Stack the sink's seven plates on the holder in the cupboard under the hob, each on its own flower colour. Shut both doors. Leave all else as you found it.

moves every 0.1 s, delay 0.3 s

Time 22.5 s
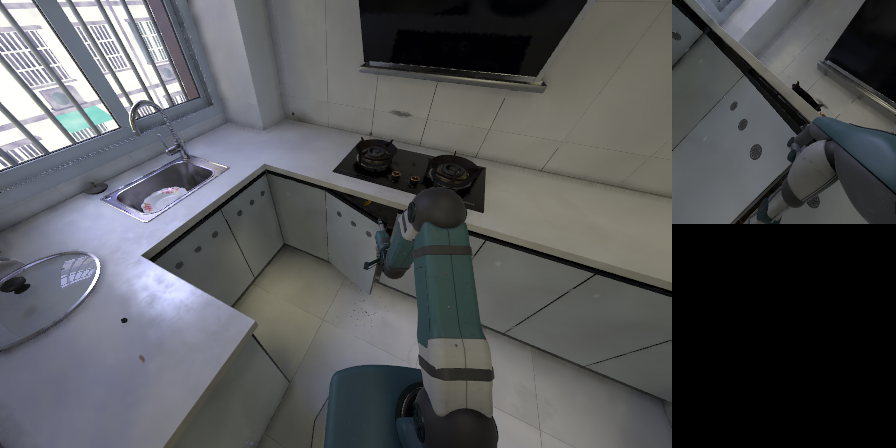C546 R545691400501585552500448585091t515488623i521542563m507645610e548575327 E506546

R508495469496502501500
R513493471495503501500
R511496481
R505498493499502501500
Rm500499501
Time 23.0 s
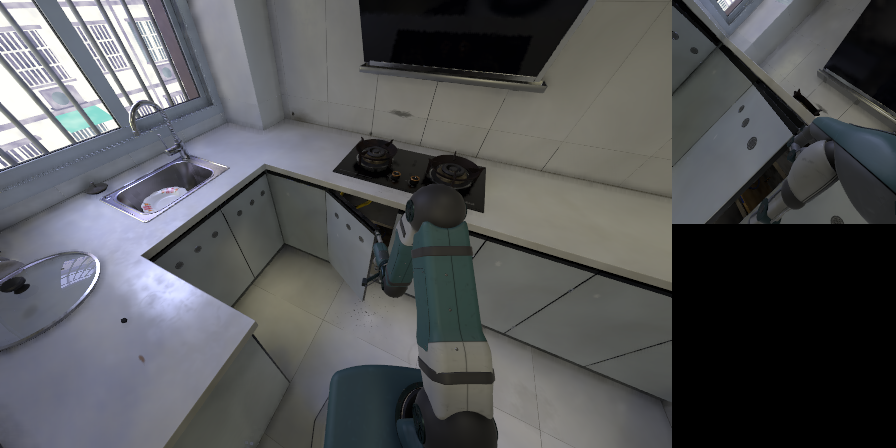C546 R544689384501586550499450586085t515488623i521542563m504633619e547570324 E506546

hold
R501499501498500500500
R504494502492501500500
R508487504486502500500
R510483505483502501500
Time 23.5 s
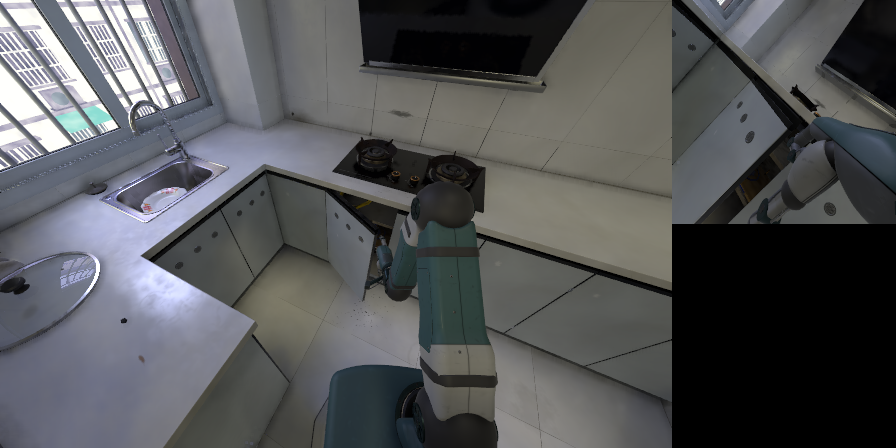C546 R545689382501587549501451587084t515488623i521542563m503631620e548569322 E506546

R511483505481503501500
R510483507481502501500
R509483509481502501500
R505484513481501501500
R501485517481500501500
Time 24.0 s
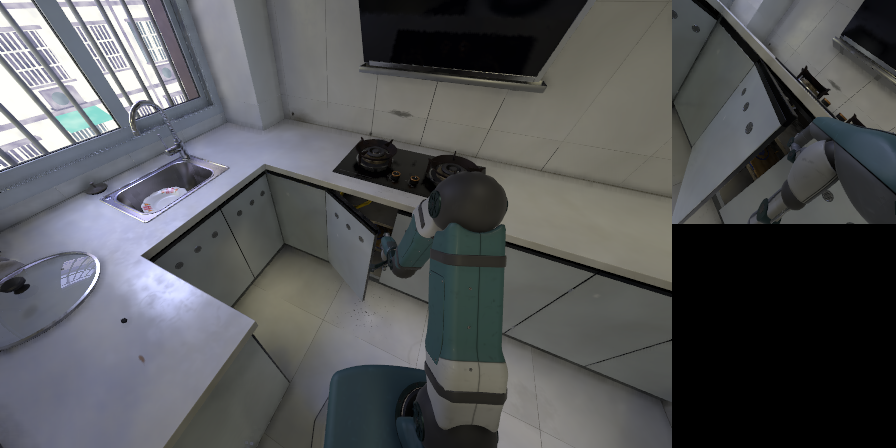C546 R549682384501598521505479598084t515488623i521542563m503631620e550555310 E506546

R493486525482498501500
R485488529482496501500
R476490523483495500500
R469492512485494500500
R466494498489493500500
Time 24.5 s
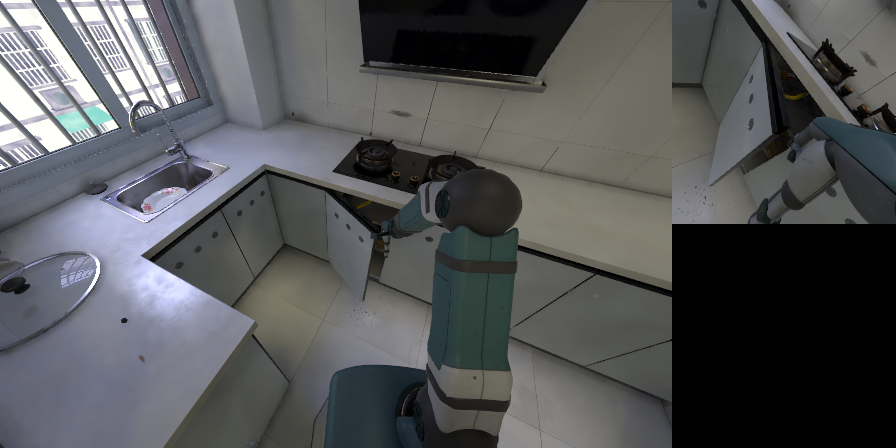C546 R548674394499599488504512599084t515488623i521542563m503631620e549555310 E506546

R467496488492493500500
R466497481494493500500
R463497480494492499500
R457496480493491499500
R450496480493489499500
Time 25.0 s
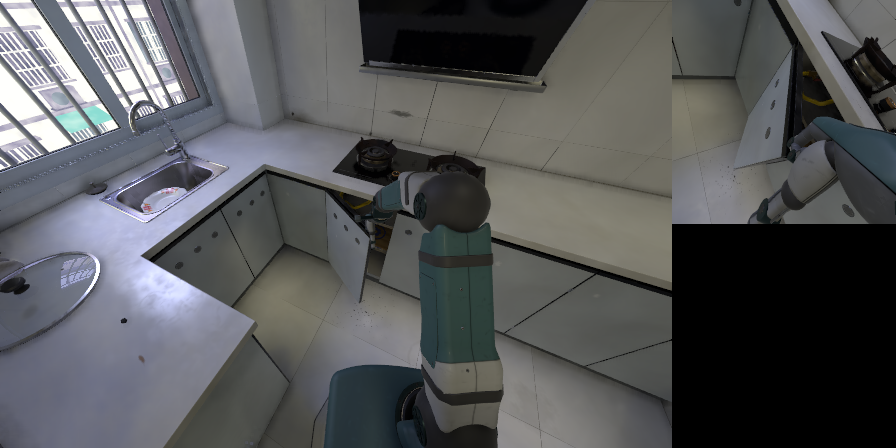C546 R532671392503595470492531595084t515488623i521542563m503631620e542557312 E506546

R446496483494488499500
R444497486495488499500
R444499490497489499500
R443500494499489500500
R443500499500490500500
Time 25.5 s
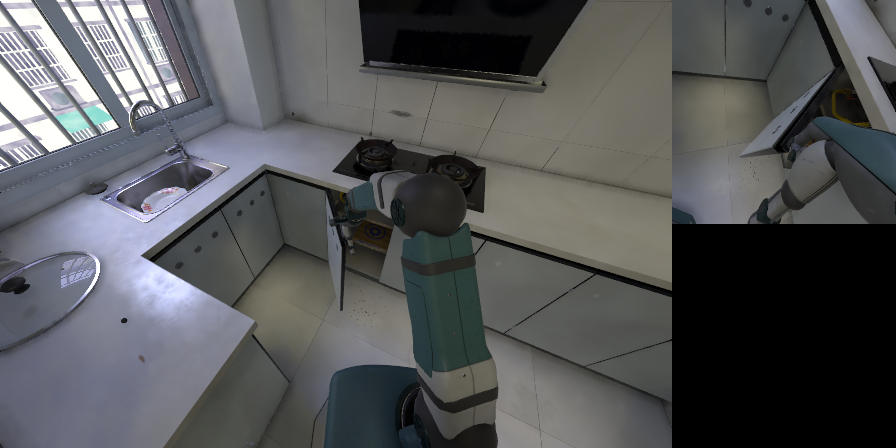C546 R507669382511591461475541588084t515488623i521542563m503631620e531557310 E506546

R443500504500490500500
R444500509500491500500
R447500512500492500500
R454500514501494500500
R461500514501495501500
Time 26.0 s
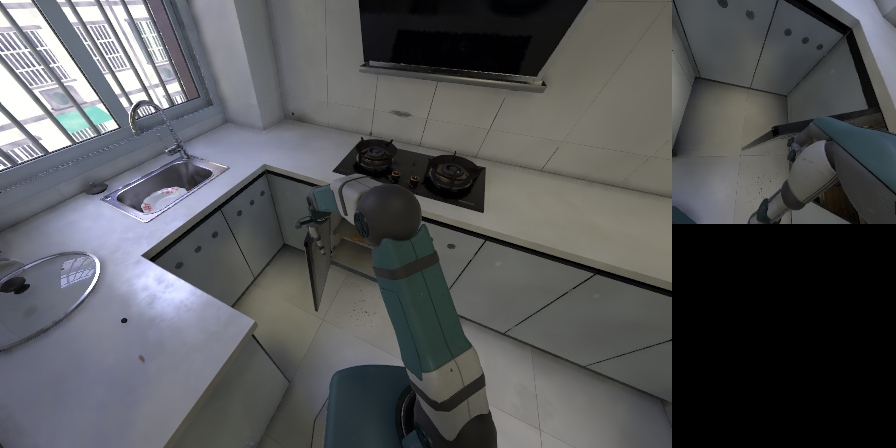C546 R478668383519591462459542581084t515488623i521542563m503631620e518565312 E506546

R465500515501496501500
R467500516500497500500
R467500517500497500500
R472501515501498501500
R498503508505501503500
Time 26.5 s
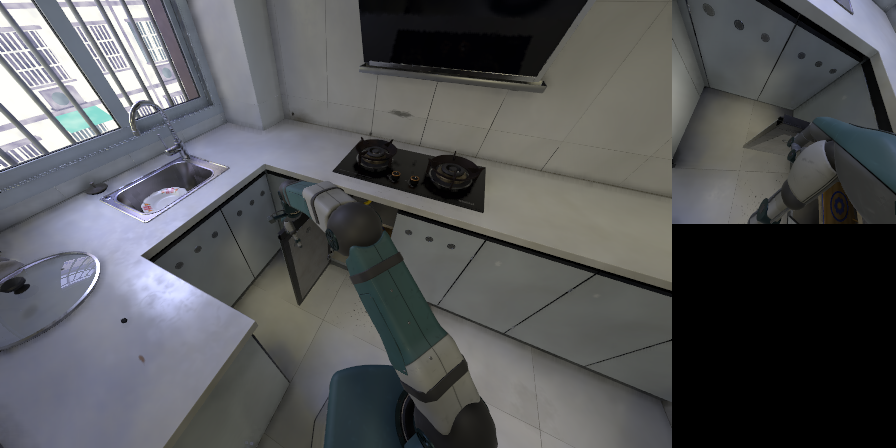C546 R458668391522591464452542577084t515488623i521542563m503631621e507580318 E506546

R529505500508504505500
R548504493511506507500
R554507490512507507500
R557509488513508507500
R558510487513508507500
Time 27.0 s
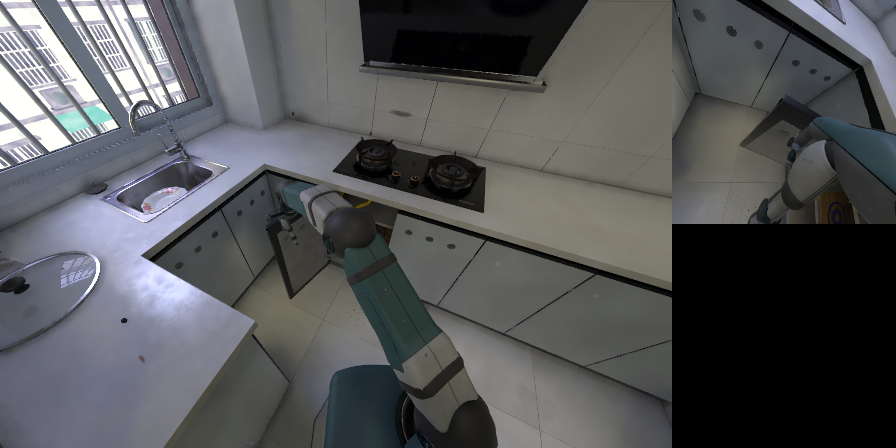C546 R461670394516595473453531582084t515488623i521542563m503631620e510575317 E506546

R558510487514509506500
R559511490514509506500
R559511493515510505500
R559511496515510505500
R558510499515511504500
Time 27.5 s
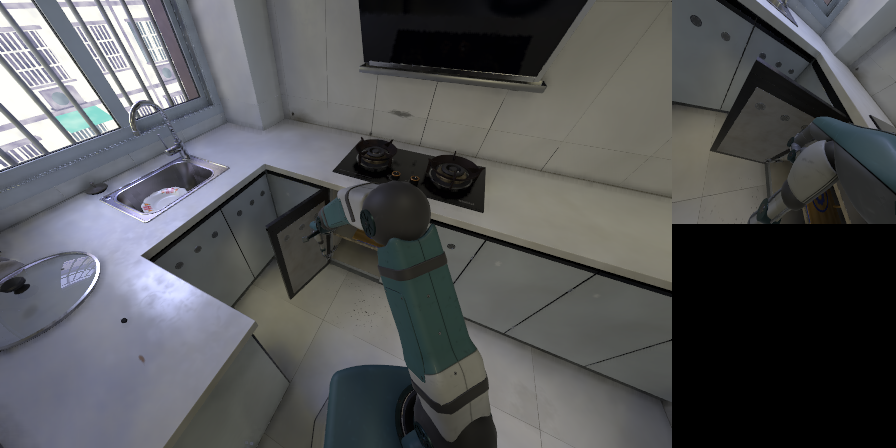C546 R490675389501600496464504593084t515488623i521542563m503631620e526558309 E506546

R558510501515511503500
R558511503515511503500
R559510504515512502500
R558509505515512501500
R557509505515512501500
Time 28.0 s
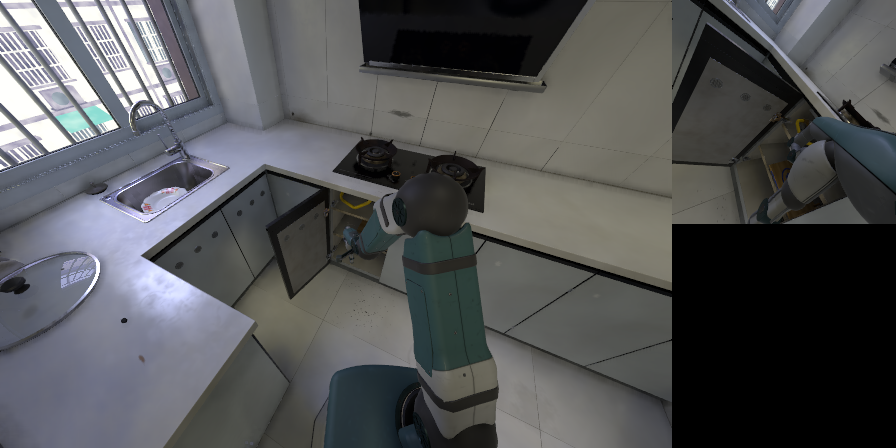C546 R519681389495597524484476596084t515488623i521542563m503631620e537558312 E506546

R556510507515511500500
R554511511516511499500
R551510518517510499500
R547510527517509499500
R544510534516508498500
